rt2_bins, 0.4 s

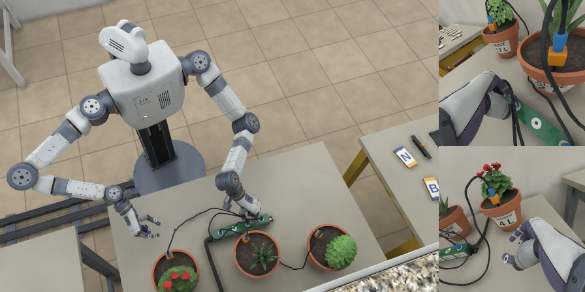R 506 -228 102, 44 69 -57, 84 -54 0, 17, tips 15 24 124, 15 70 126, 6 43 74, -10 41 65, -21 39 59. L 666 105 87, 25 -24 -94, -68 -73 0, 0, tips 16 -37 124, 18 -54 125, 6 -44 66, -10 -40 59, -21 -40 54. Base. Camera 1007 -219 1540, -42 24 -87, 52 85 -1

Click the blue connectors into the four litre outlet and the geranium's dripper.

0 128 128 128 128 128 128 208 128 128 128 128 128 128 128 128 128 128 128 128 128 128 128 127 129 127 128 128 128 254 127 135 130 127 122 131 128 127 126 128 127 126 128 128 127 128 128 128
